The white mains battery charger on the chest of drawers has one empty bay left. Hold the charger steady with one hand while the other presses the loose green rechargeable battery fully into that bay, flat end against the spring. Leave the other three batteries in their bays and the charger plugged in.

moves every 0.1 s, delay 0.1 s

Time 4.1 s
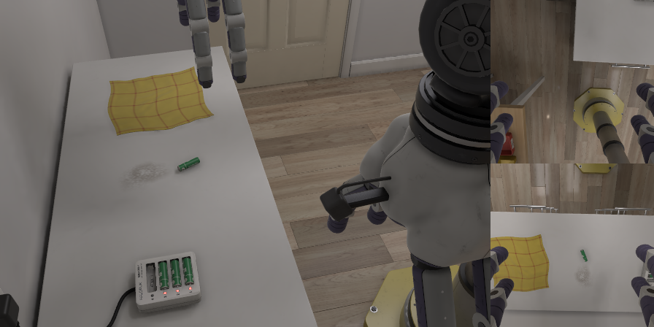C543 R481604448500600500524500403202t529383735i529616735m471616735r471384735e535537552 L543619324500600500476500597202t529617735i529383735m471383735r471617735e626552243

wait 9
R500501500t500501500i500499500m500499500r500501500
R497504498500499500500t500512500i500488500m500488500r500512500
R495508495500497500500
R492513492500496500500t500510499i500490499m500490499r500510499
R490517490500495501500t500506499i500490499m500490499r500510499
R489519490499495501500t500505500i500489500m500489500r500511500
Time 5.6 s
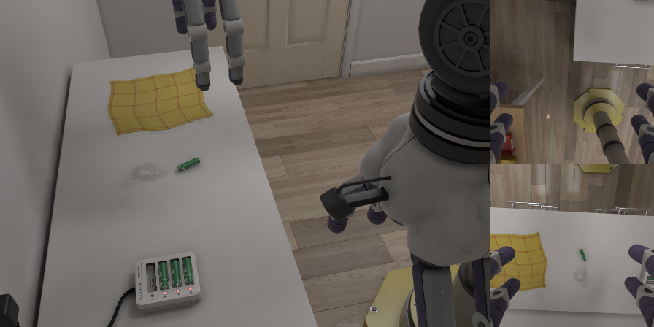C543 R479607446500600500527500404182t529396735i529604735m471604735r471396735e533539550 L543619324500600500476500597202t529617735i529383735m471383735r471617735e626552243

R489519489499494501500t500506500i500488500m500488500r500512500e494508492
R488521489499494501500t500508500i500488500m500488500r500512500e494508490
R488520489500494501500t500508500i500488500m500488500r500512500
R489521489500495501500t500508500i500488500m500488500r500512500
R489521489499495502500t500508500i500488500m500488500r500512500
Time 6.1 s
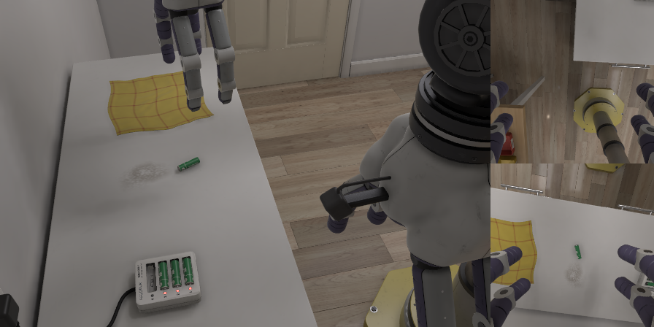C543 R473617441500600500538500408151t529408734i529585734m471585734r471415734e529545544 L543619324500600500476500597202t529617735i529383735m471383735r471617735e626552243

R489521490499495502500t500509500i500488500m500488500r500512500
R489521490499495502500t500510500i500488500m500488500r500512500
R489522490499495501500t500510500i500488500m500488500r500512500e495509492
R489522490499495501500t500510500i500488500m500488500r500512500
R490522491500496502500t500510500i500488500m500488500r500512500
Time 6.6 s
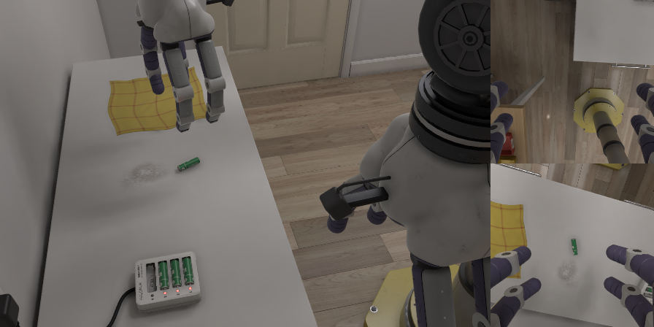C543 R467629435499600499547499412117t529423734i529566734m471566734r471434734e526551539 L542619324500600500476500597202t529617735i529383735m471383735r471617735e626552243

R491522491500496502500t500511500i500488500m500488500r500512500
R492523491499496501500t500512500i500488495m500488495r500512495
R491522492499496501500t500512500i500488488m500488488r500512488e496510494
R491524493499497501500t500512500i500487478m500487478r500513478e497509495
R493524493500497502500t500512496i500489482m500489482r500511482
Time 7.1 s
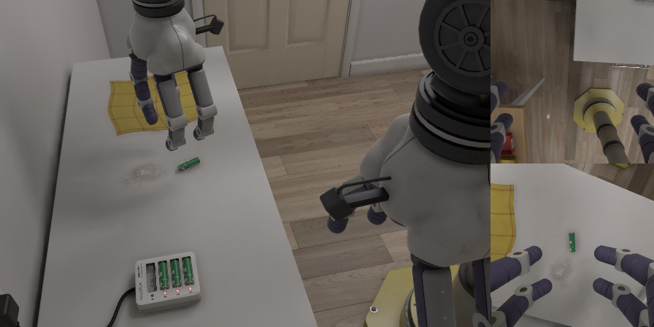C543 R462641431499600499554500416078t529441734i529545728m471545728r471455728e523557533 L543619324500600500476500597202t529617735i529383735m471383735r471617735e626552243

R494523494t500512489i500490490m500490490r500510490
R495521495499499501500t500511483i500490497m500490497r500510497
R496518497499499501500t500512481i500494499m500494499r500506499
R498515498t500510488i500495500m500495500r500505500
R500511499t500507495i500497500m500497500r500503500
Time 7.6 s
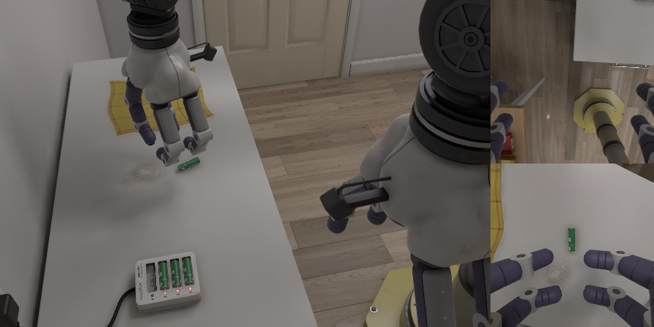C543 R458652428498600498557500418040t529462716i529528710m471528710r471472710e521563530 L542619324500600500476500597202t529617735i529383735m471383735r471617735e626552243

R500507500t500505499
R499503500t500506499
Rt500503499i500498499m500498499r500502499
R500500500t500505498i500493497m500493497r500507497
Rt500501499i500498499m500498499r500502499
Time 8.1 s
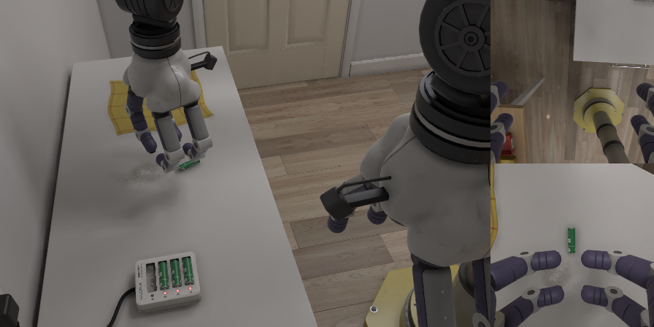C543 R458656427497600498557500418027t529473710i529525710m471525710r471475710e520565531 L543619324500600500476500597202t529617735i529383735m471383735r471617735e626552243

R500501500t500501501i500502501m500502501r500498501
R500506500
R500512500e499503499
R499519501e499505500
R499522500e498508499
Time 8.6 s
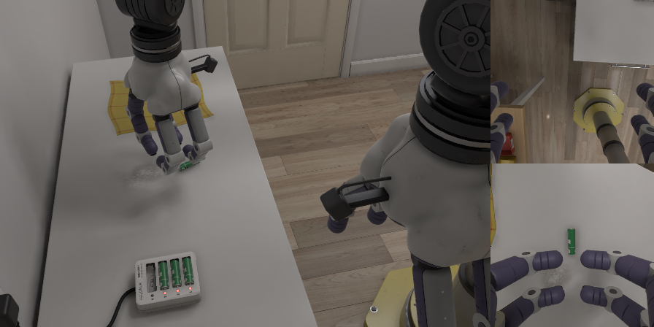C543 R458658427497600498557500418024t529475711i529525710m471525710r471475710e520566531 L543619324500600500476500597202t529617735i529383735m471383735r471617735e626552243

R500521500
R500517500
R500512500
R500508500
hold
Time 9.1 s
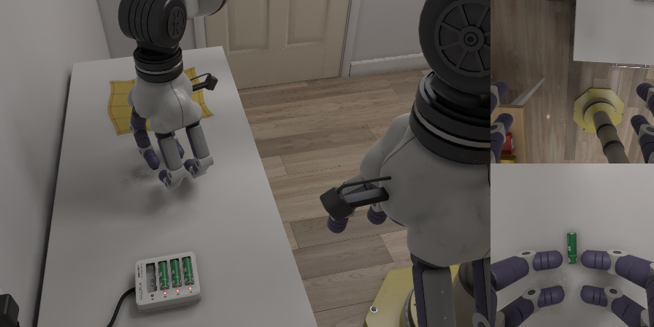C543 R458668427497600498557500418024t529475711i529525710m471525710r471475710e519570530 L543619324500600500476500597202t529617735i529383735m471383735r471617735e626552243

hold
hold
hold
R499502499
R499504499
R499505499
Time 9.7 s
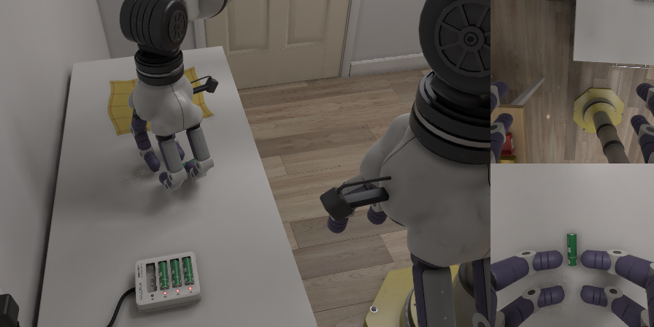C543 R458669427497600498557500418024t529475711i529525710m471525710r471475710e519571531 L543619324500600500476500597202t529617735i529383735m471383735r471617735e626552243

R498505499
R498504499
R499504499
R499504499
R500500500
